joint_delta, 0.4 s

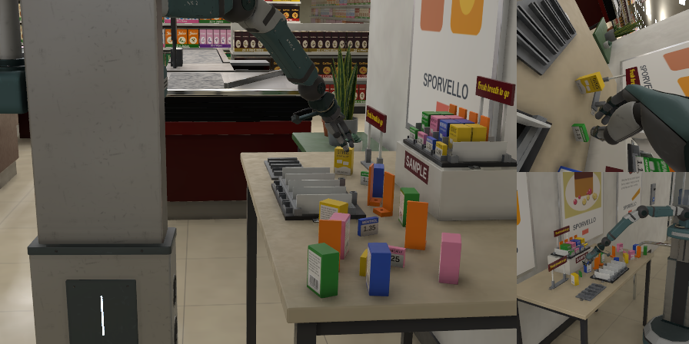R joints 49 79 55 -2 -39, 560 -582 960, -10 -46 -88, 95 -31 5, 15, tips 15 32 124, 21 62 126, 4 62 125. Torso joints 859. Base. Camera -1329 -257 1348, 97 -3 -24, -3 -100 1

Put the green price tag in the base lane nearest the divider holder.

R501497505497500499t500500500i500500500m500500500 B589496447
